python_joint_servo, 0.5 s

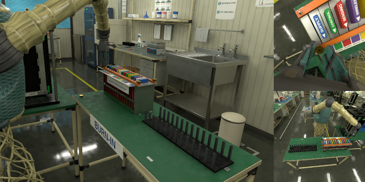R joints 123 -9 42 72 -35 -61 104, 804 209 229, 0 0 -100, -80 -60 0, 32. Torso joints 670. Base. Camera -84 -1080 538, 65 69 -32, 73 -68 4
arm.servo_j([2.138, -0.161, 0.732, 1.258, -0.609, -1.061, 1.814])
arm.gripper.move(0.032)
torso.move(0.670)
base.move(0.000, 0.000, 0.000)

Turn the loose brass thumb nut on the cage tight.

arm.servo_j([2.040, -0.069, 0.915, 1.260, -0.854, -1.157, 0.808])
